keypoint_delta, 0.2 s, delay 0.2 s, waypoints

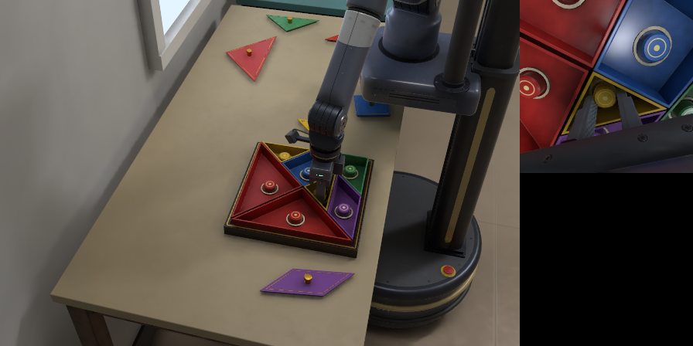R 128 1040 1038, 0 100 0, 25 0 97, 29. Base. Camera 1075, -1 68 73, 100 2 0

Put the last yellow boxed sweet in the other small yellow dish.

R500500500499501495502501505 B500499500
